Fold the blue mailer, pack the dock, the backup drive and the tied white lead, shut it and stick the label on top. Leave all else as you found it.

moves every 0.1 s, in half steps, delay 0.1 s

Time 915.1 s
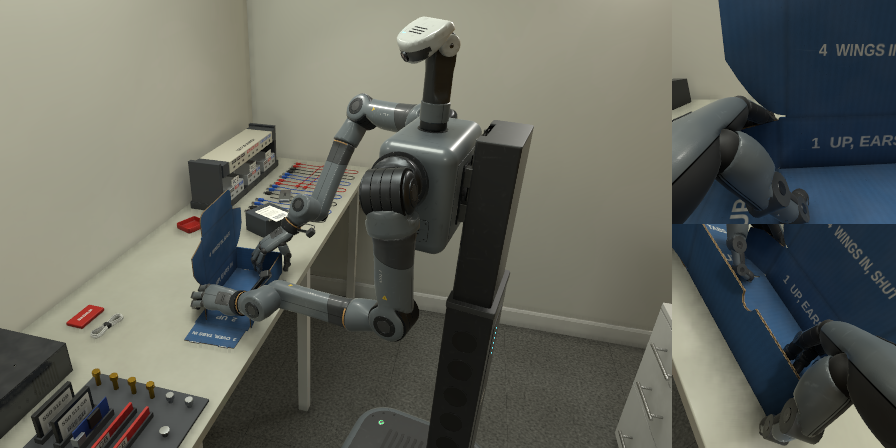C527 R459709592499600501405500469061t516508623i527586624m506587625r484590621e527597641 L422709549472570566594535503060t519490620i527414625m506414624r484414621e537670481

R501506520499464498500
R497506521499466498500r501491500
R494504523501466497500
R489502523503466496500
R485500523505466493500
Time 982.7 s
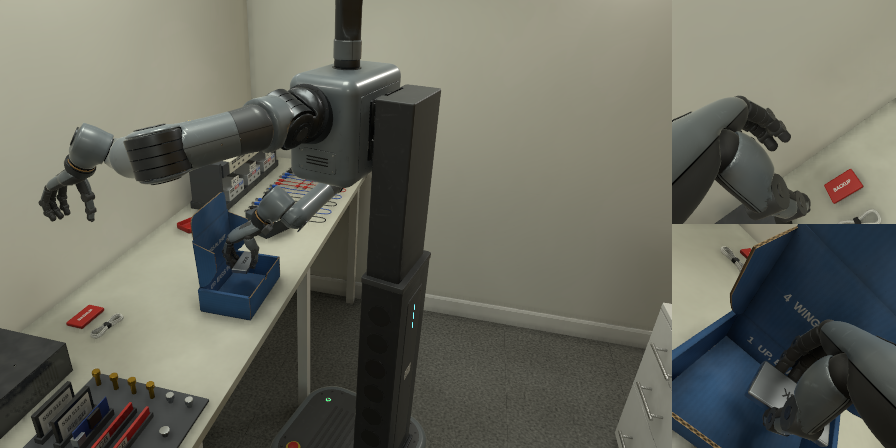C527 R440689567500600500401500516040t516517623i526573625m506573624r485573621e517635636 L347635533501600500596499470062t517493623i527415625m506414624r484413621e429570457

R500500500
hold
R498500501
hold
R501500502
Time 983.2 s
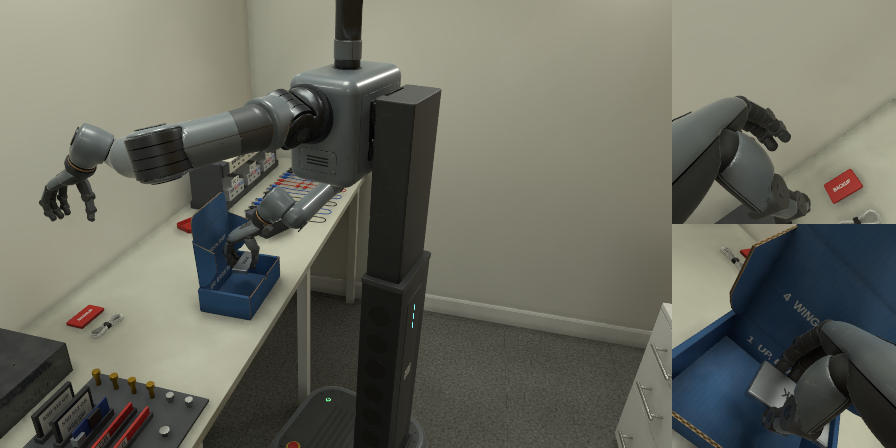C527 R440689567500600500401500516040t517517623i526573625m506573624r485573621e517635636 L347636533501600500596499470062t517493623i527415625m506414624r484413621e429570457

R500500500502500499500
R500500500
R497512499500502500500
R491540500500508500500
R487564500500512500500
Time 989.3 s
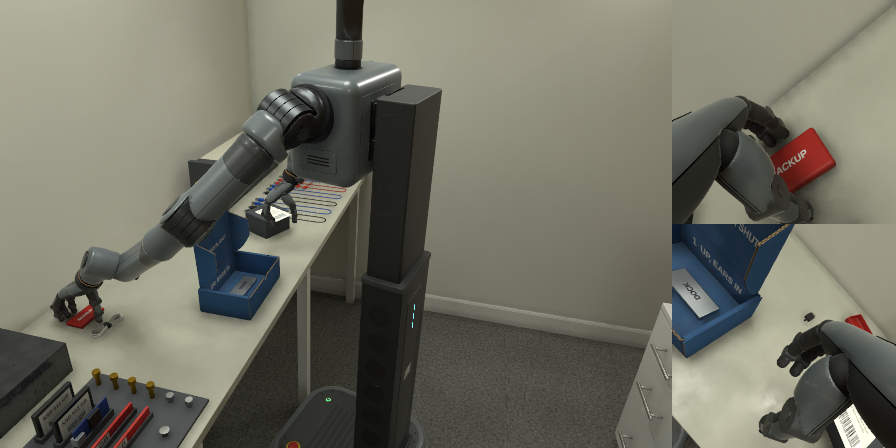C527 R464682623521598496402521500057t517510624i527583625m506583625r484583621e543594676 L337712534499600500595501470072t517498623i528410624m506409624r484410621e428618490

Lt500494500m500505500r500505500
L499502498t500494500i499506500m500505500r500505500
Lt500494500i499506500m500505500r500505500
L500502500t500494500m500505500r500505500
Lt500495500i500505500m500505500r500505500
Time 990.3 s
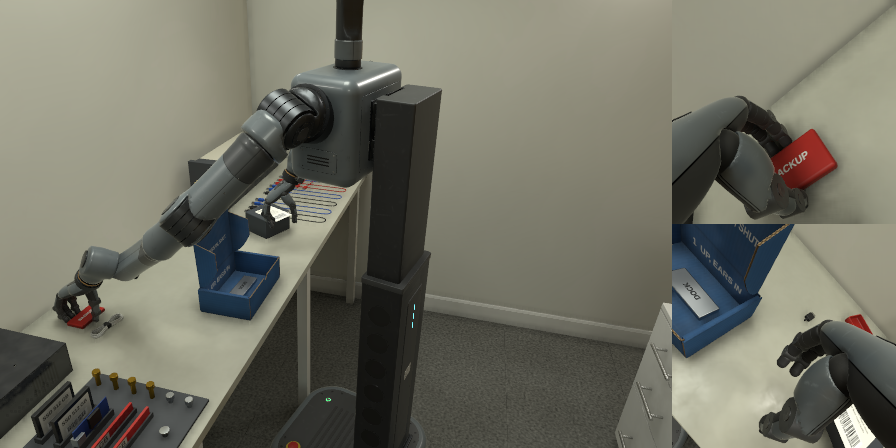C527 R464682623521598496402521500057t517510624i527583625m506583625r484583621e543594676 L337712534500600500595500470050t517489623i526423625m506423624r485424621e427617490

L502466499t500495499i500503500m500499500r500501500
L500430500t501486499i499507500m500501500e492462445
L501410497t501479497i499510499m500504499
L502410499t501479497i499511498m500506499r500503499
L501410502t501479497i499513498m500508499r500504499
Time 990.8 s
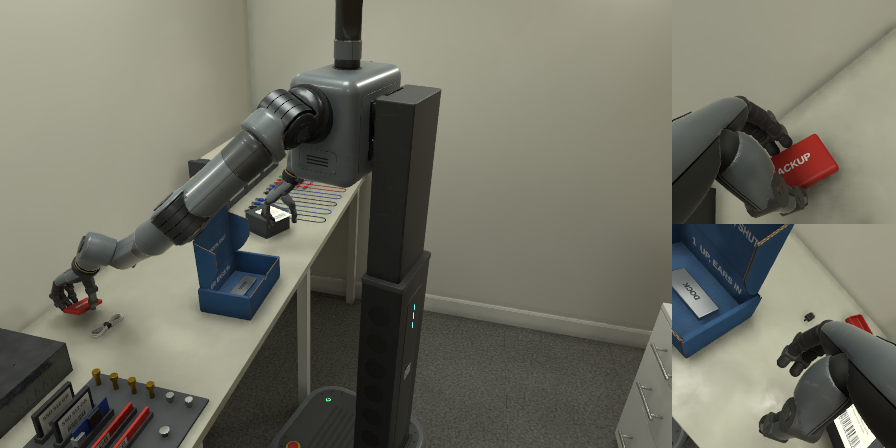C527 R464682623521598496402521500057t517510624i527583625m506583625r484583621e543594676 L337700534500600500595500470047t517487624i526423625m506423625r485424621e426611480

L501416502m500508498
L500450500r500503500
L500482500i500506499m500509498
hold
hold
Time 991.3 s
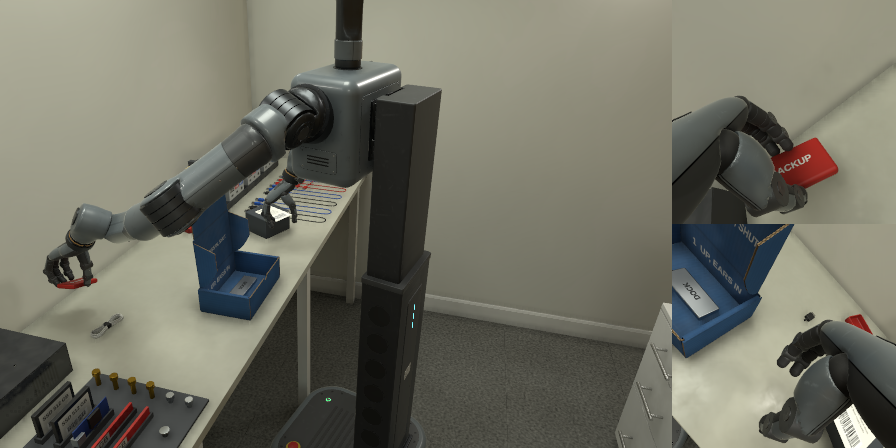C527 R464682623521598496402521500057t517510624i527583625m506583625r484583621e543594676 L337683534500600500595500470044t517486624i526428624m506423625r485423621e426603473

B499500500
B491500500
B476500500
B461500500
B451500500
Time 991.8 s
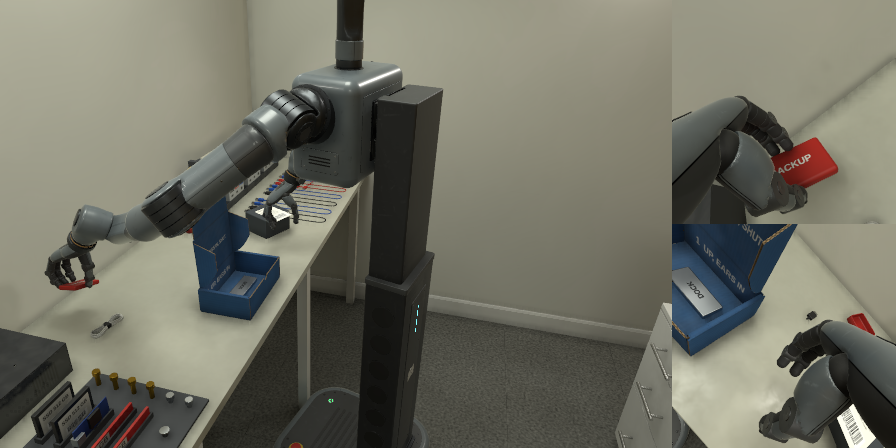C527 R466683621521598495402521500057t517510624i527583625m506583625r484583621e547594674 L339684533500600500595499470044t517486624i526428625m506423625r485423621e429603471

B450500500
B455500500
B467500500
B484500500
Lt500480497m500510497r500504499
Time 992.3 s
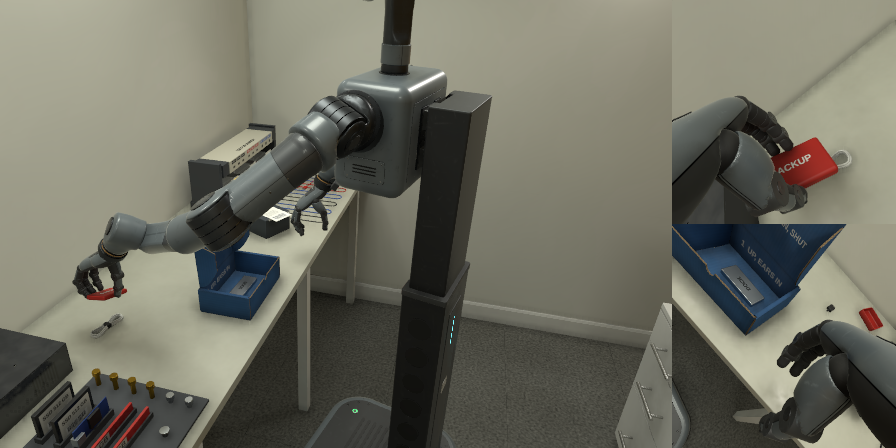C527 R490682609520598496402520500057t517510624i527583625m506583625r484583621e568594663 L363682520499600500595501470044t517486624i526428625m506423625r485423621e450603459

hold
hold
hold
hold
L539496493504498500500
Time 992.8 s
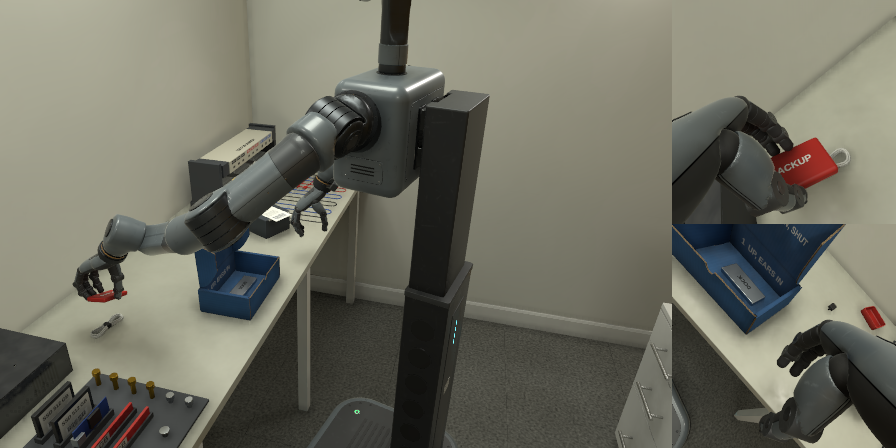C527 R489682609521598496402521500057t517510624i527583625m506583625r484583621e568594662 L362684521500600500595500470044t517486624i526428625m506423625r485424621e451603459

L572498492506498499500
L588498489507496496500
L591494490507496496500
L591496490508498498500
L591496490508498498500
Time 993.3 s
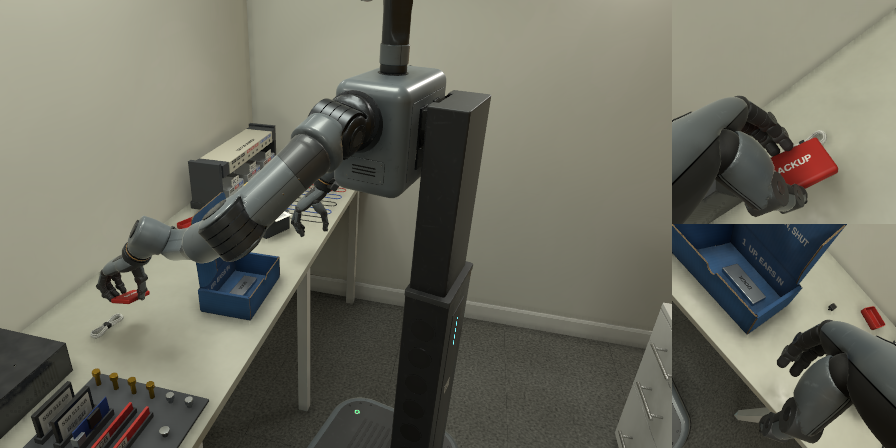C527 R489682609521598496402521500057t517510624i527583625m506583625r484583621e568594662 L379682518501600505596500473044t517486624i526428625m506423625r485424621e460601447

L588498489509498495500
L588502489509502495500e544476459
L588504489509504495500t499480497
L588504487509506495500
L588504487510508497500
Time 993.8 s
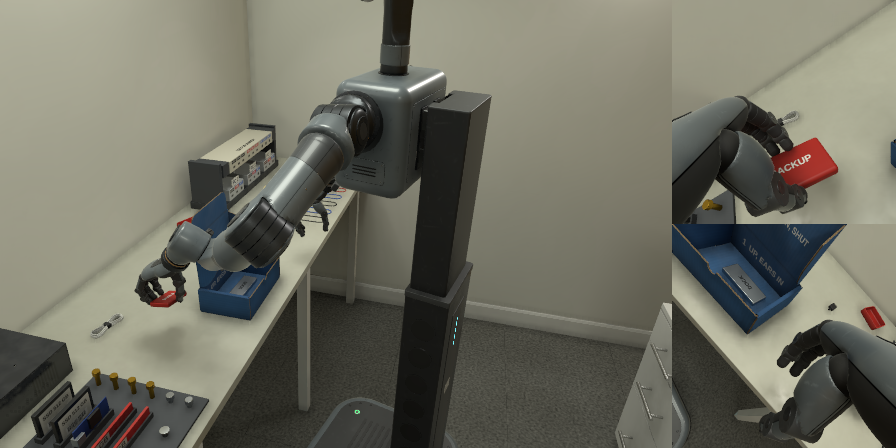C527 R489682609521598496402521500057t517510624i527583625m506583625r484583621e568594662 L404682515503599513596501472044t517486624i526428625m506423625r485423621e474596436

L588504489510508497500
L588506496509506495500
L587506503509506495500
L588506509511506495500
L585506517511504495500e556506492
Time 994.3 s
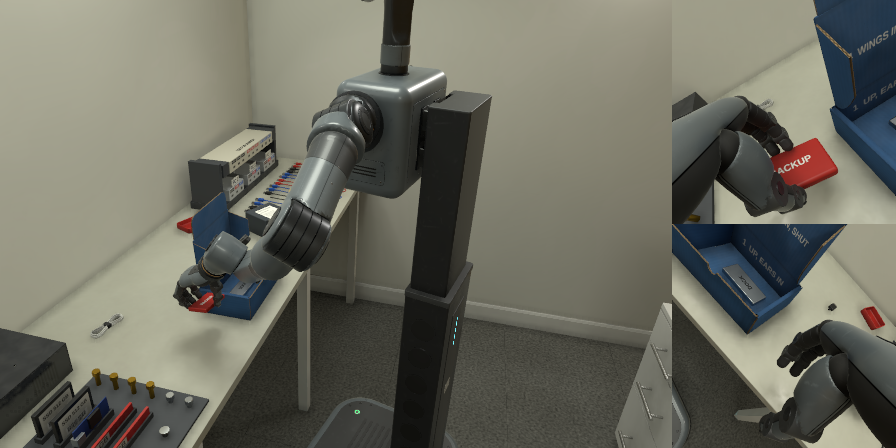C527 R489682609521598496402521500057t517510624i527583625m506583625r484583621e568594662 L427683514507598521594501466044t516486624i526428624m506423625r485423621e490594429

L569506539508502498500e540526504
L554506562505500497500
L545506576505498497500
L542506578
L535504581502498499500
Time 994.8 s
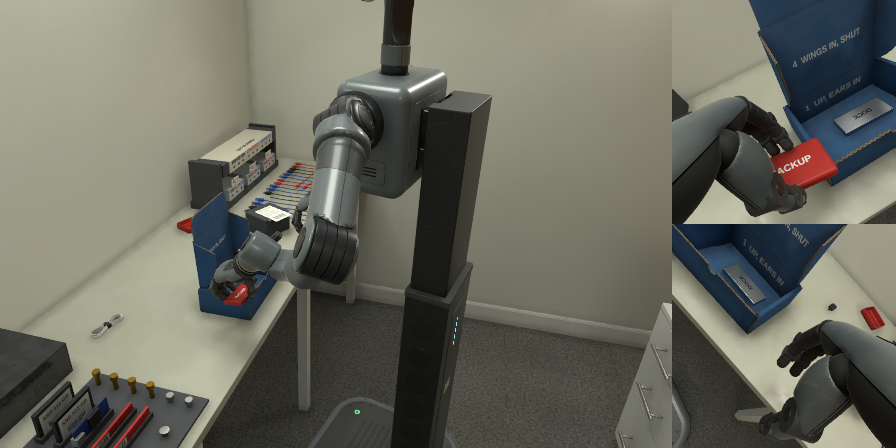C527 R489682609521598496402521500057t517510624i527583625m506583625r484583621e568594662 L445685526510596528594501466044t516486624i526428624m506423625r485423621e500603431

L525502584502496499500e499566546
L514504585502494499500e492568556
L503504586500494500500t501480496i500505499m500511496r500503500e491568563
L492506585500492500500e486566570
L477506583500490500500
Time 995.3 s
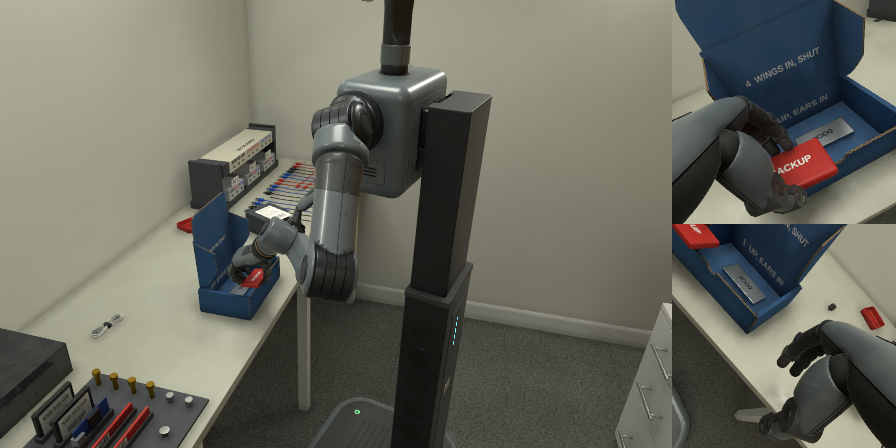C527 R489682609521598496402521500057t517510624i527583625m506583625r484583621e568594662 L451686549509595529595501470043t516486624i526428624m506423625r485423621e501621445

L463506577
L455506566
L468504539
hold
L500498500
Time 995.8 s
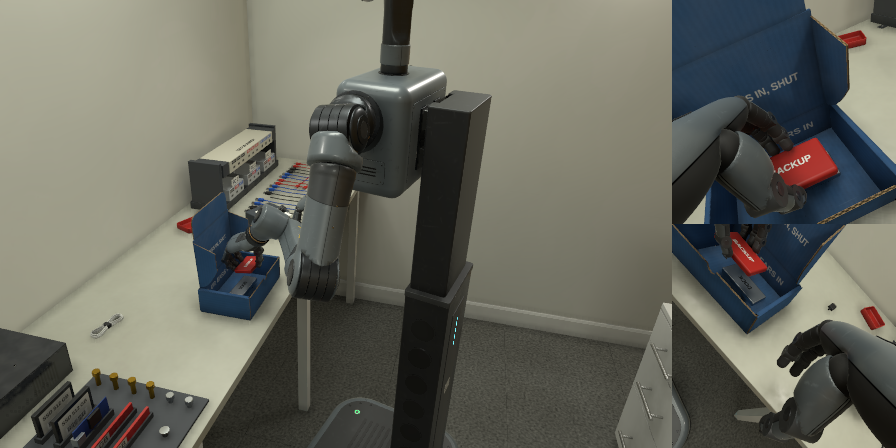C527 R489682609521598496402521500057t517510624i527583625m506583625r484583621e568594662 L442688568508595529596500474043t516485623i526428624m506423625r485423621e493633462

hold
L500502500
L490522503500498500500
L482542505e492506515
L479552506e491506518
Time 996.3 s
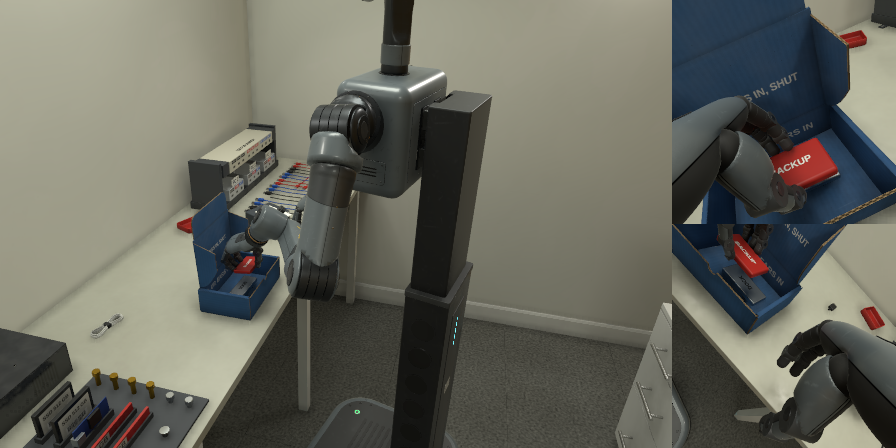C527 R489682609521598496402521500057t517510624i527583625m506583625r484583621e568594662 L442689568507595530597500474043t516485623i526428624m506423625r485423621e493634463

L481550507e495508521
L488538504e499508516
L496524502e502504508
L500516500e503502505
L502516499500498500500e503502505
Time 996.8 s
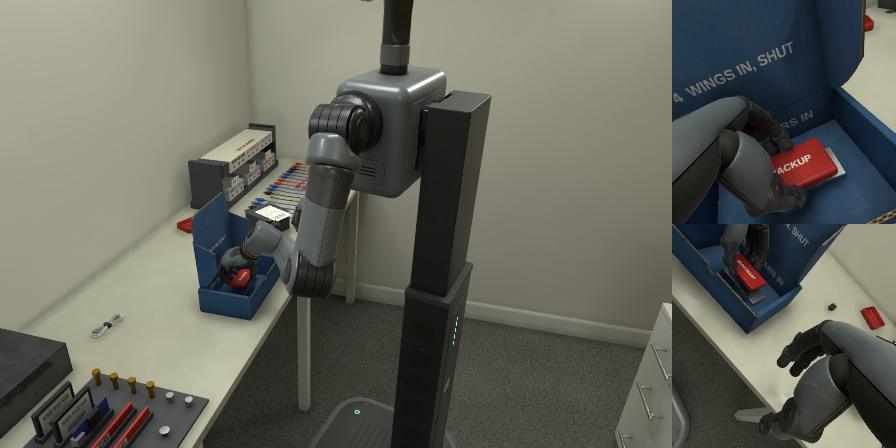C527 R489682609521598496402521500057t517510624i527583625m506583625r484583621e568594662 L438701569508595530597500475043t516485623i526428624m506423625r485423621e492635467

L501518497500498500500
L500516500
L500510500
hold
L500500500
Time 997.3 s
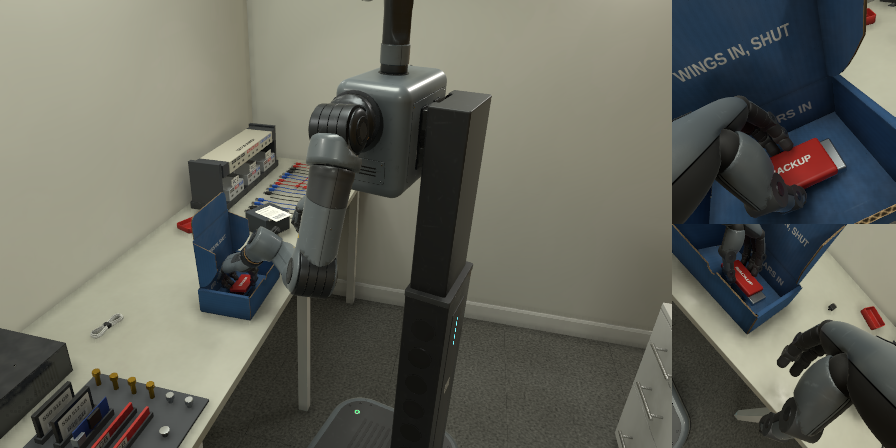C527 R489682609521598496402521500057t517510624i527583625m506583625r484583621e568594662 L438705569507595530597500475043t516485623i526428624m506423625r485423621e493636469

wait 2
L500502500
L500504500
hold
Lt502481497i500505499
L500502500
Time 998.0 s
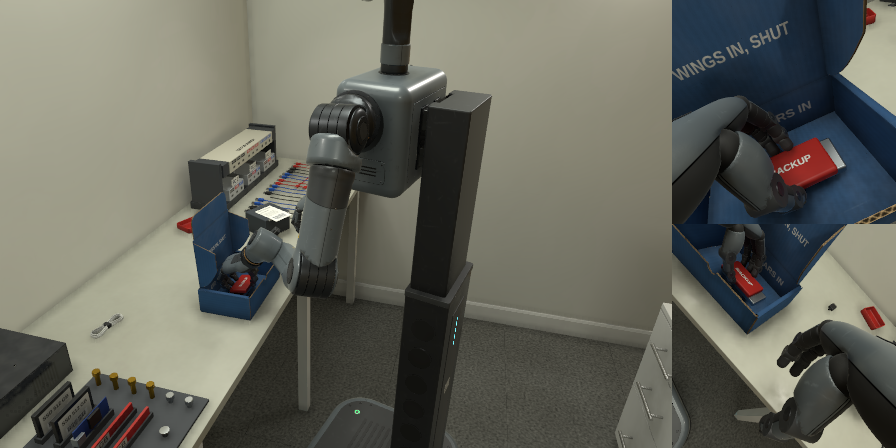C527 R489682609521598496402521500057t517510624i527583625m506583625r484583621e568594662 L438705569507595530597501475043t516485623i526428624m506423625r485423621e493636469

hold
hold
L500500500t501485498i500504499m500509497
Lt500495500i500501500m500503499r500501500
L500498500t500501500i500499500m500499500r500499500
Lt500501500i500498500m500499500r500498500
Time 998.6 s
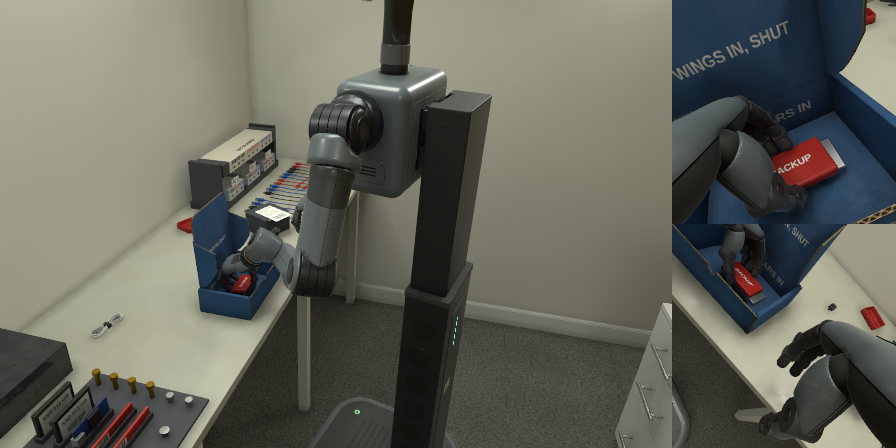C527 R489682609521598496402521500057t517510624i527583625m506583625r484583621e568594662 L438706569507595530597501475044t517486624i526428624m506422625r485423621e493636469

L500496500t500501500i500497500m500498500r500498500
L500496500t500502500i500497500m500498500r500497500
L500496500t500505500i501493500m500495500r499494500
L500490500t500509500i501487501m500490500r499490500
L504454498498500501500t500507500i501488501m500492500
